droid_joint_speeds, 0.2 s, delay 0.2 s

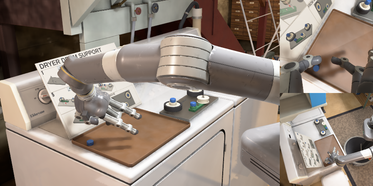R joints -91 69 -68 80 13 69 140, 561 428 71, 43 -35 -83, -60 -80 2, 27, tips 0 -26 158, 30 124 157, 0 24 160, -30 124 157. Torso joints 797. Camera -501 694 579, 88 -34 -35, -37 -93 -3

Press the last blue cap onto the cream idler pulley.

[0.20, 0.19, 0.03, -0.51, -0.12, 0.49, 0.19, 0.83, 0.000, 0.000, 0.000, 0.000, 0.000, 0.000, 0.000, 0.000, 0.000, 0.000, 0.000, 0.000, 0.000]
